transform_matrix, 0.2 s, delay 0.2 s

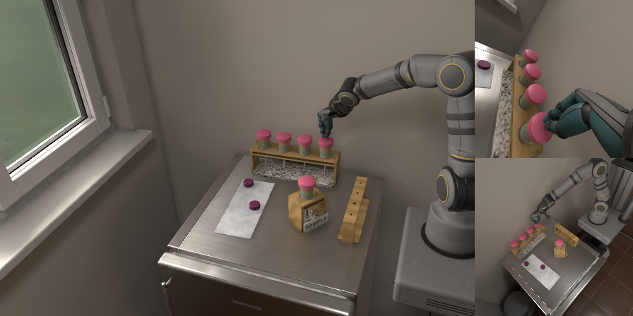R 448 -261 177, 0 0 -100, 71 -71 0, 0, tips 12 35 103, 18 40 105, 4 41 105. Base. Camera 177 933 906, 37 -75 -55, -92 -39 -8
matrix: 0.706 0.708 0.000 0.448 0.708 -0.706 -0.001 -0.261 -0.001 0.001 -1.000 0.177; gripper: 0.000; thumb: 0.012 0.035 0.103; index: 0.018 0.040 0.105; middle: 0.004 0.041 0.105
base: 0.000 0.000 0.000

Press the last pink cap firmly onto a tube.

matrix: 0.706 0.708 -0.003 0.447 0.708 -0.706 0.000 -0.261 -0.002 -0.002 -1.000 0.163; thumb: 0.013 0.037 0.102; index: 0.017 0.038 0.105; middle: 0.003 0.040 0.104
